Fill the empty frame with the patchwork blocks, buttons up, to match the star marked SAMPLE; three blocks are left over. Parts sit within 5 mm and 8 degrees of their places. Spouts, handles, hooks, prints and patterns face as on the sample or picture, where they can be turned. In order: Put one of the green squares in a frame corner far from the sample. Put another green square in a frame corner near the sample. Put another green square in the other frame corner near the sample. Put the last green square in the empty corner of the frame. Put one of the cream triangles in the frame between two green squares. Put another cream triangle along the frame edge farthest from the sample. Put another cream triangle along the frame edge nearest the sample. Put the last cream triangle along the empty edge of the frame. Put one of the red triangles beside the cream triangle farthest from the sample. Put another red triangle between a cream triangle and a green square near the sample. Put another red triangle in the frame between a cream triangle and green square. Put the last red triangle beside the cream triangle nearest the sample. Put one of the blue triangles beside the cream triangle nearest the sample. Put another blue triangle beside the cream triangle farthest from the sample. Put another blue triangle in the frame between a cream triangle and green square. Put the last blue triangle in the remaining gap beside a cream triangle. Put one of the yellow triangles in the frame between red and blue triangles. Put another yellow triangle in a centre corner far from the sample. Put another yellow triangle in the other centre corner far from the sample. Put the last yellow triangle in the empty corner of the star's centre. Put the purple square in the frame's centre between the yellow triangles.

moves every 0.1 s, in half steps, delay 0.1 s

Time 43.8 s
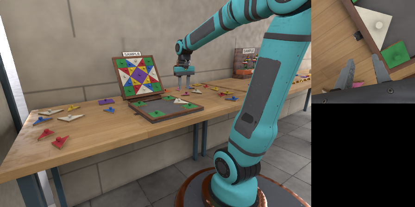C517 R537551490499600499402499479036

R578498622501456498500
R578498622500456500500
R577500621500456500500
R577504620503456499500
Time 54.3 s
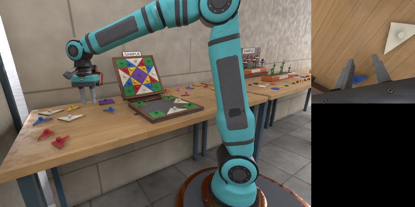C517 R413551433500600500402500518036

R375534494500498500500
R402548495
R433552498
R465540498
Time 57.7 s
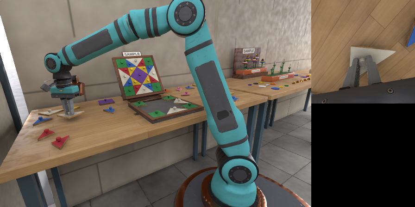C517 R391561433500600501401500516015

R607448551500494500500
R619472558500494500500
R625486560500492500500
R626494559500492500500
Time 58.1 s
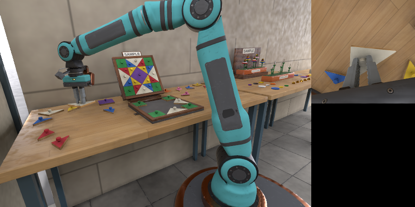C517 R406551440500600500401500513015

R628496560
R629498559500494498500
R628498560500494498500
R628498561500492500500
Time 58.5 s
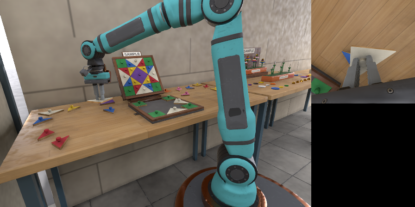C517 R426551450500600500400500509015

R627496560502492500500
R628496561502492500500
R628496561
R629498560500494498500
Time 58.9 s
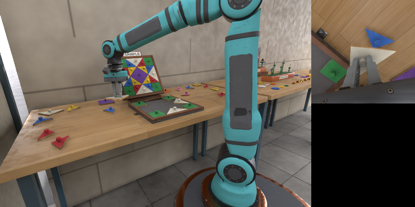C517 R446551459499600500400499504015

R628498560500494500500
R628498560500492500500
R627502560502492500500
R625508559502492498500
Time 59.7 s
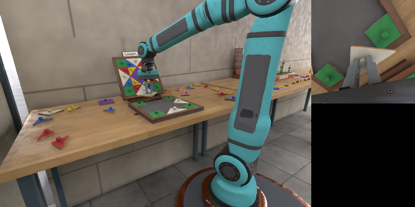C517 R486553479499600500400499497015

R522514509
R508504502
hold
R502498498502500500500
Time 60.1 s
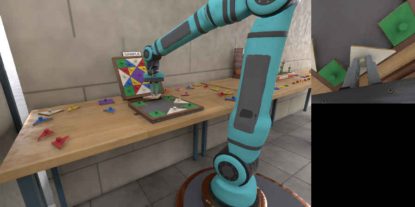C517 R491557481500600500400500495015

hold
hold
hold
R500498500
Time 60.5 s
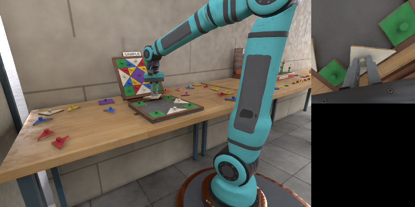C517 R491557481500600500400500495015

hold
R498498500
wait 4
R500510500
R498520500
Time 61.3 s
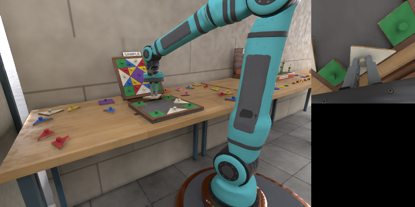C517 R491557481500600500400500495015

R498528500
R498528500
R500522500
R500518502
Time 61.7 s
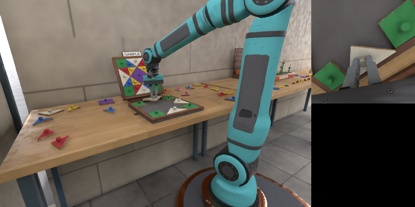C517 R491561482500600500400500495015

R500512504
R500508502
R502504500
hold
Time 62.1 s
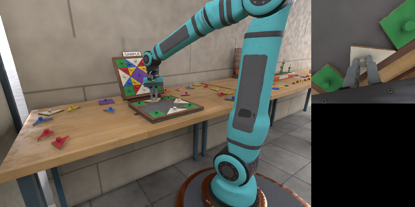C517 R490564482500600500400500495015

hold
hold
hold
R500500500500502500510
hold
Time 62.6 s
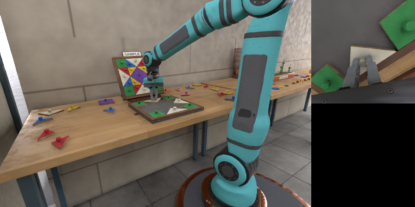C517 R490564482500600500400500495015

hold
hold
R502482498
R502458498
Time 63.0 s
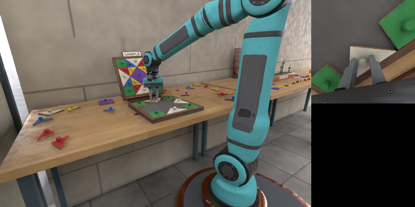C517 R490564482500600500400500496025

R484434495500502500500
R450424488500506500500
R413434483500510500511
R383454477500512500500
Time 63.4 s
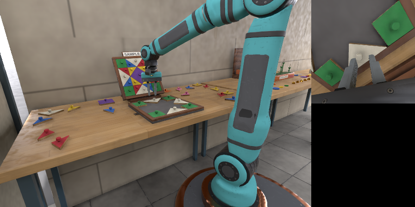C517 R486555481500600500400500498026

R368476474500512500500
R360488473500512500500
R359496471498512502500
R357498472498512502500
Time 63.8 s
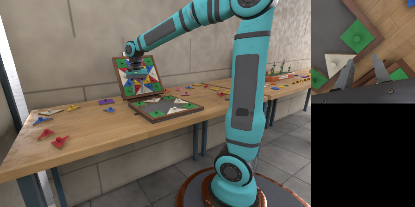C517 R465551478501600501400501505036

R358498472500512502500
R358498472500512502500
R357498473500512502500
R358498473500510502500
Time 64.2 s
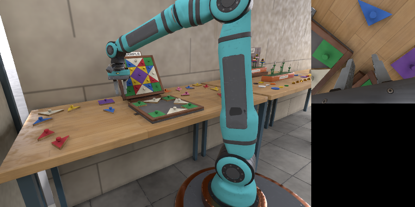C517 R442551473501600501401501511036

R358498473500510502500
R359498473498512502500
R360498473498512500500
R360498473498512500500
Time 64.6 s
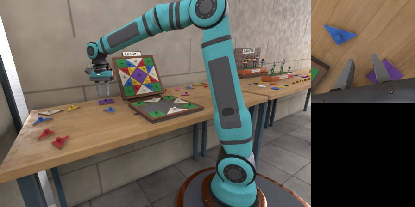C517 R419551469500600501402500518036

R358498472500512502500
R359498472500512502500
R361498474500512502500
R360498474500510502500
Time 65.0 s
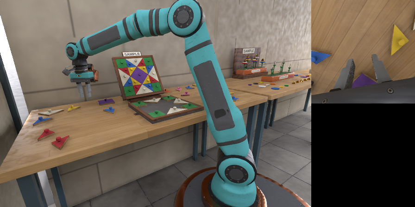C517 R396551465500600501403500524036

R359500474498510501500
R360502472499512502500
R361512473498512501500
R367526474501512502500
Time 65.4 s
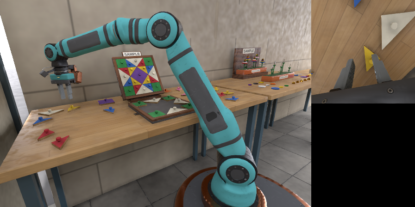C517 R372551460500600500405500530036

R386542478500510500500
R414554483501510502500
R447548489
hold
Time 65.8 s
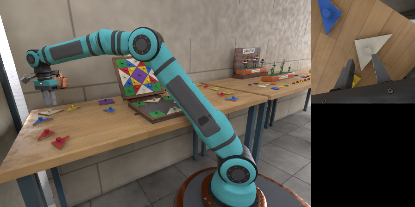C517 R354558457501600500407501536036

R493510498
hold
hold
R502498499
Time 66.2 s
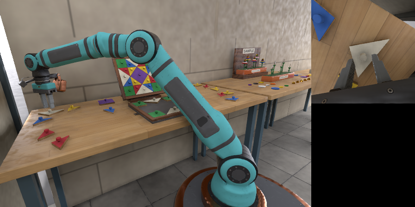C517 R352561457500600500407500537036

hold
R504496499
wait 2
R504510499
R502524499
R502530499
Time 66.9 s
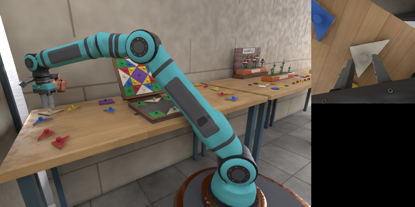C517 R352562456500600500407500537036

R502524499
R503514501
hold
hold
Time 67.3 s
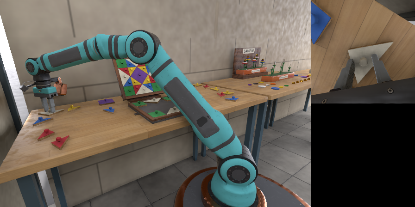C517 R352566456500600500407500537036

R502496499500500500476
hold
hold
hold
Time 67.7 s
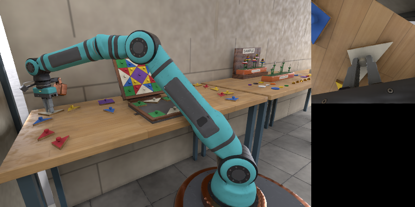C517 R352567456500600500407500537015

R502492499
R502470499500496500500
R508444499500490500500
R533420498500478500500
R564412495500464500500
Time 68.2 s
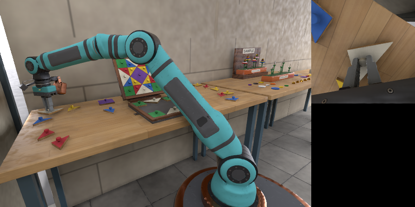C517 R352564456500600500406500535015

R599426494500456500500
R624448490500450500500
R639474489500450500500
R644488490500450500500
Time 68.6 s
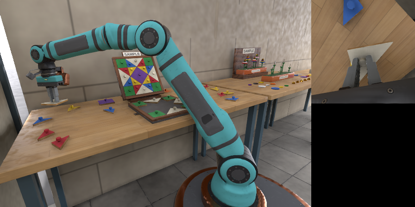C517 R365552456500600500401500514015

R648494488500450500500
R646496488500450500500
R647496489500450500500
R647496489500450500500
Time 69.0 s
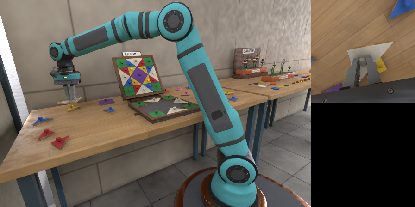C517 R388551454500600500401500486015

R648496489500450500500
R647496489500448500500
R647496489500448500500
R646498488501450498500
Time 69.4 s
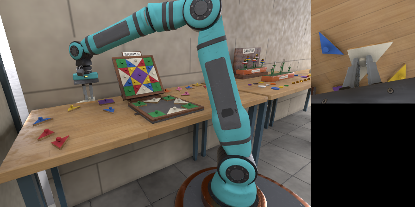C517 R411551452499600500409499458015

R646498487501450498500
R646498488501450498500
R647496491500450500500
R647496490500450500500
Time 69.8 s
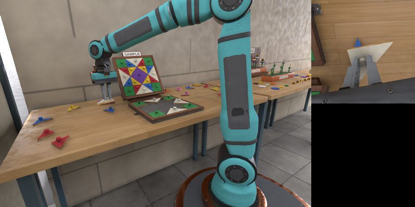C517 R434551450500600500425500434015

R647498489500450500500
R646502488499450498500
R643508488499450498500
R638518490501450497500
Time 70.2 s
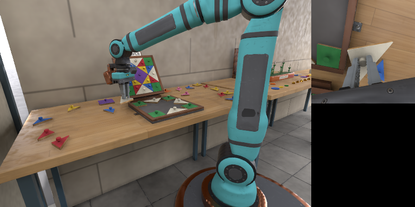C517 R458551449499600500446500416015

R616530491502456499500
R589536492502464499500
R552530495500476500500
hold
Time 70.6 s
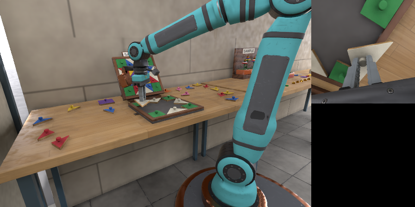C517 R478555447500600500469500405015

hold
hold
hold
R502508499
R500518500
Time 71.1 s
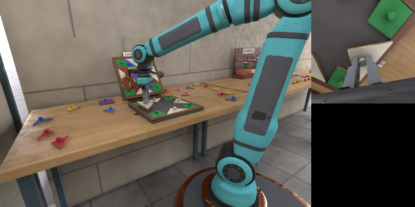C517 R481557447500600500475500403015

R500526500
R500526500
R499522498
R497516497
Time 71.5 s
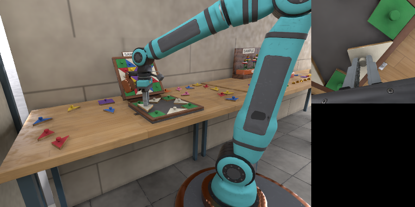C517 R480561447500600500475500403015

R497512497
R499508498
hold
hold
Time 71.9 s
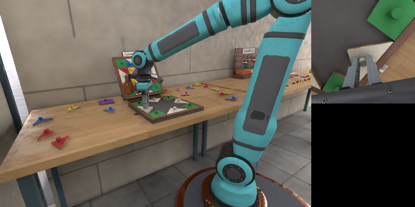C517 R480564447500600500475500403015

hold
R500498500500502500510
hold
hold
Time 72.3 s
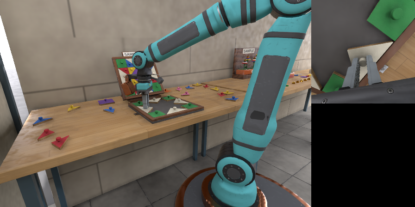C517 R480564447500600500474500403024

hold
R501494498
R501474498
R498450494500502500500
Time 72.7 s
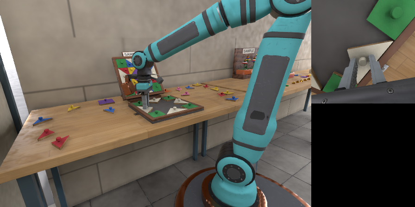C517 R480564447500600500474500404025

R479430477500506500500
R456426454500510500511
R430442428500514500500
R413464413500516500500
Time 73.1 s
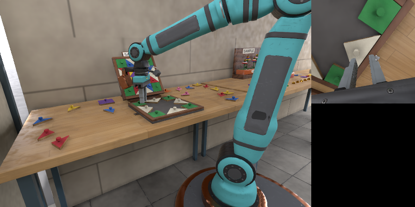C517 R476554443500600500470500404034

R404482405500516500500
R402494401500516500500
R401498400498516501500
R402500399498516501500
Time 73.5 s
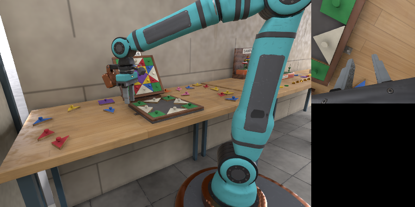C517 R461550428500600501462501407036

R400498401498516501500
R400500400499516503500
R399498400499516503500
R400500400499516503500
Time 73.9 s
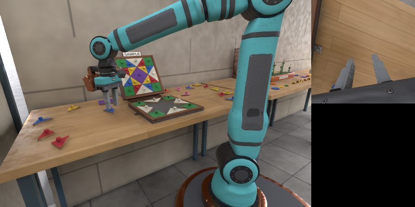C517 R444551412500600501454501411036

R401500399498516501500
R400500400498516501500
R401502400498514501500
R403508400500514500500
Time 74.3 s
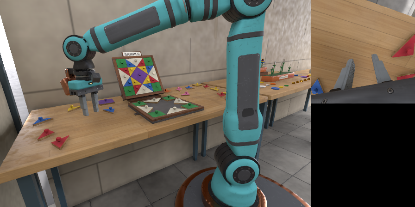C517 R428551396500600500446501416036

R405522405500516500500
R411536411498516501500
R430550429498514501500
R454552452498510501500
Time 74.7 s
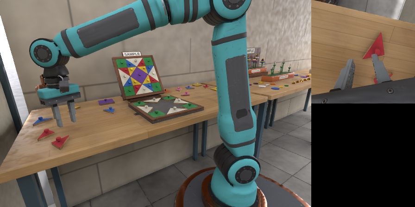C517 R412555381500600501439501421036

R478540474
R491520489498504501500
hold
hold
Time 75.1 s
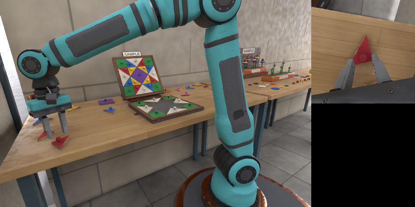C517 R408561376500600500436500423036

hold
R502514499
R502526499
R502532499
R503526500
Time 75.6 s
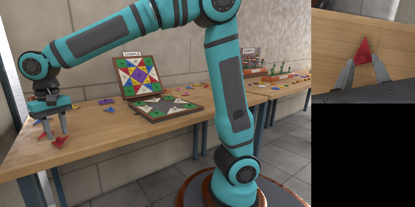C517 R408563376500600500436500423036

hold
R503504500
hold
R502498499501500502476
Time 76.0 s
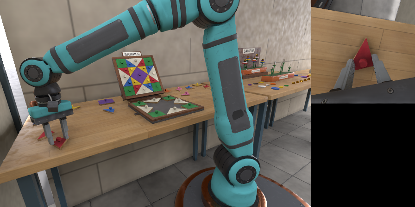C517 R408567376500600500436500423036

hold
hold
R503496500500500500500
R503492500
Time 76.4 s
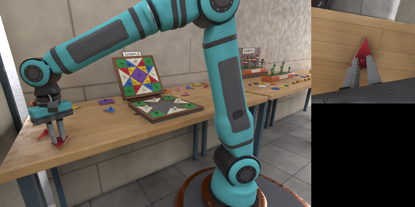C517 R408567376500600500436500423015

R503472500
R505448503500502500500
R524424514500506500500
R547414528500510500500
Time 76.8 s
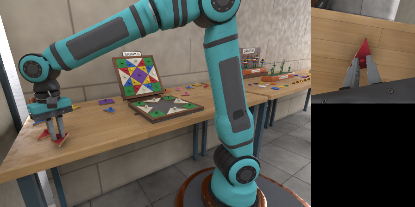C517 R408562376500600500436500423015

R578426546500514500500
R601448561500514500500
R614472569500514500500
R618488572500514500500
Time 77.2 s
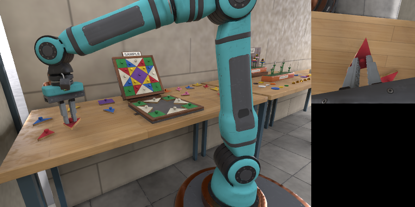C517 R420552384500600500430500428015

R620494573500514500500
R621496573500514500500
R620496574501514499500
R621498574501514499500
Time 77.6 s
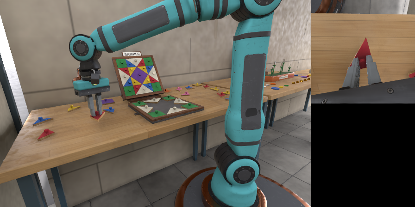C517 R439551396500600499425499434015

R619498574501514498500
R621498574502514501500
R621496573502514501500
R621496572503514500500
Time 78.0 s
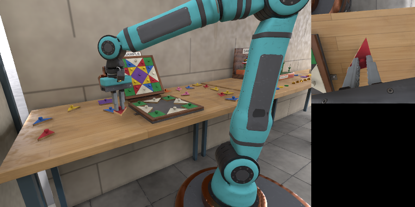C517 R458551408500600500420499440015

R620498573501514498500
R619498574501516498500
R620500573501514498500
R619502574501514498500
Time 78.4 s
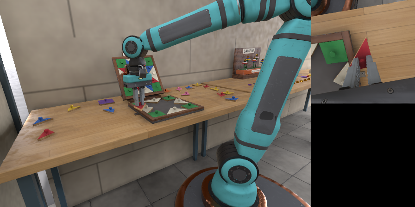C517 R477551420500600500415499447015

R618510572501514498500
R612518570503514499500
R594528557503512499500
R571536542503510499500
